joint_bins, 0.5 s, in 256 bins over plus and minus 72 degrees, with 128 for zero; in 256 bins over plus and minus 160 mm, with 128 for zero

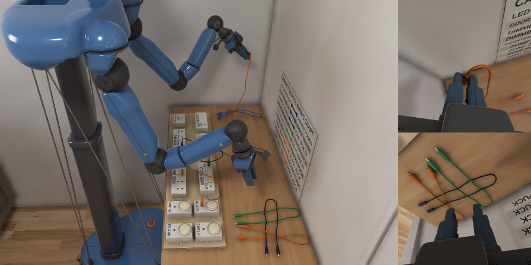R joints 7 13 113 -2 -108 -163, 542 -283 192, 30 -7 -95, 42 91 6, 25. L joints 24 29 119 20 -105 -41, 613 375 387, 72 -4 -70, -36 -88 -32, 9. Torso joints 788. Base. Camera 308 -1150 1059, 4 80 -60, 100 -4 1

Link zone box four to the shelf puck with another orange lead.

128 128 128 128 128 128 69 133 130 144 148 126 146 1 128 128 128 128
